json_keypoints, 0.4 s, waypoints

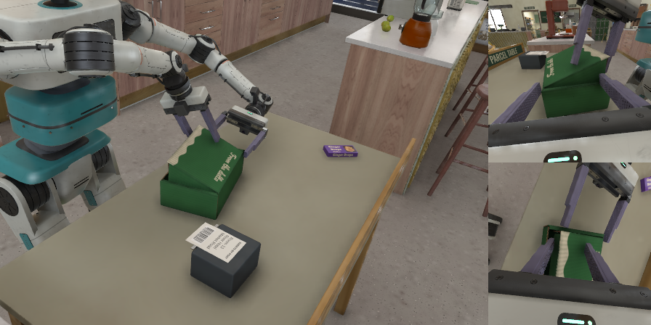R 397 173 937, 29 33 -90, 92 15 35, 67. L 448 225 910, 0 -99 -16, -99 -2 12, 128. Base. Camera 919 -759 1543, -32 78 -54, 89 44 10
{"right": {"points": [362.9, 132.9, 1044.8, 357.0, 165.9, 921.6, 437.5, 179.2, 952.2]}, "left": {"points": [448.0, 343.7, 929.3, 374.2, 224.0, 919.0, 521.2, 226.4, 901.7]}, "base": [0.0, 0.0, 0.000]}

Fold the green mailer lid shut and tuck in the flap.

{"right": {"points": [377.7, 135.0, 1047.7, 341.7, 162.1, 925.9, 438.1, 178.5, 941.3]}, "left": {"points": [448.1, 344.2, 929.2, 374.3, 224.5, 918.9, 521.3, 226.9, 901.6]}, "base": [0.1, 0.0, 0.000]}
